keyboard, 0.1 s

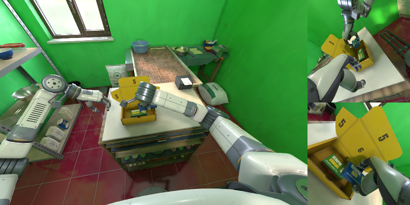R -37 449 418, 22 97 11, -32 -3 95, 44, tips 15 16 124, 24 75 125, 7 75 126, -10 42 56, -22 42 51. L -280 430 364, 9 99 3, -95 10 -30, 36, tips 15 -21 124, 23 -72 125, 6 -73 125, -10 -40 66, -21 -39 60. Base. Head -9 46. Camera 571, 0 72 70, 100 0 0

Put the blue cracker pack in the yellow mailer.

R> a18 f12 s2 e2 x15 L> x1
